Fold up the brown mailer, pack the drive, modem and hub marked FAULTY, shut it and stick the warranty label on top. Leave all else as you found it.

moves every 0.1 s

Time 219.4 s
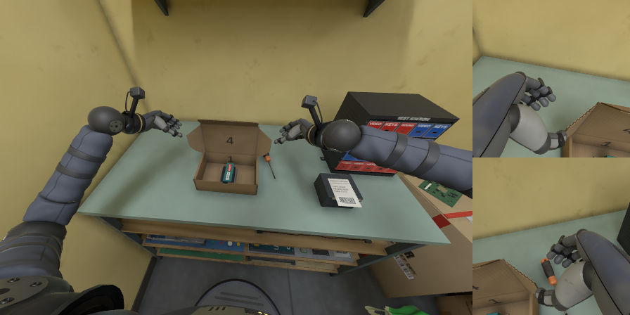C546 R546589362438571532546500589048t515515624i521578625m504579625r488579622l472581609e629556278 L450589372567571520528500404048t515485624i521421625m504422625r487421622l472419609e391598278 E507546

R501506514500481500500e503493497 L501506514500518499500
R495508517500482500500 L508508516501518499500
R492508518500482500500 L511509517501519500500
R492509518500481500500 L511509516500519501500
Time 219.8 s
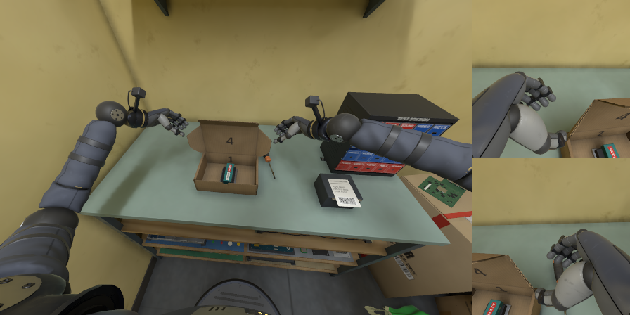C546 R543593369431571514520501598048t515515624i521578625m504579625r488579622l472581609e628554279 L454592378571571501501500400048t515485624i521421625m504422625r487421622l472419609e395597285 E507546

R493507519500481500500 L512508516500518501500
R494506517500483500500 L511507514500516500500
R496504509501490500500 L507504508500510500500
L502501502
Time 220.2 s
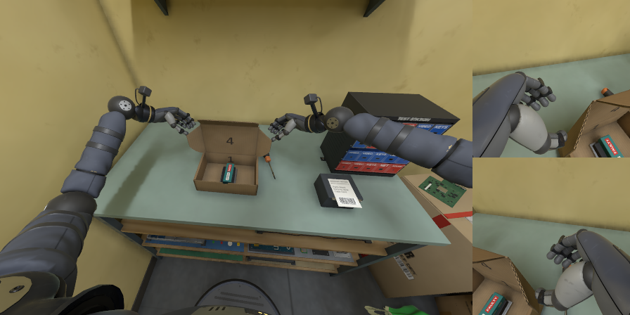C546 R541595374430571500501500600048t515515624i521578625m504579625r488579622l472581609e623555284 L457595382569571487482499402048t515485624i521421625m504422625r487421622l472419609e402595294 E507546

R499499498 L500499499501500500500
R499499498500500500500 L499499498
hold
hold
